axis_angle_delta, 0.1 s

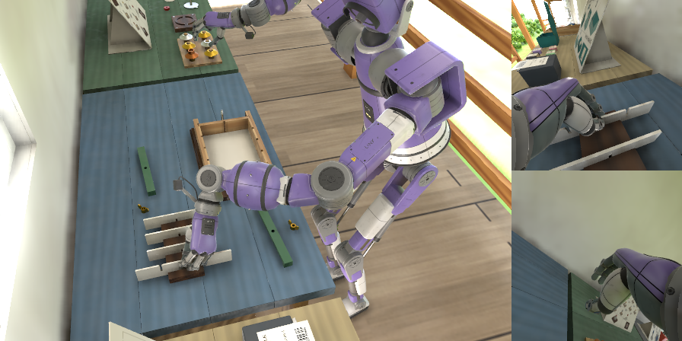R 395 -529 224, 39 -41 -82, 81 -28 52, 40, tips 15 19 124, 24 74 126, 6 74 126, -10 40 66. L 683 214 27, 46 -5 -88, -11 -99 0, 0, tips 15 -38 124, 24 -52 125, 6 -52 125, -10 -40 64. Base. Camera 751 873 946, -26 -68 -69, -93 37 0

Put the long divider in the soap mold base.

right position: 0.0 0.0 0.0; gripper: 4.0; thumb: 0.0 0.0 0.0; index: 0.0 -0.1 0.0; middle: 0.0 0.0 0.0; ring: 0.0 0.0 0.0
left position: 0.0 -0.1 0.3; thumb: 0.1 -1.1 -0.4; index: -0.2 0.5 -0.2; middle: 0.0 0.6 -0.3; ring: 0.0 0.0 -0.3
base: 0.0 0.0 0.0
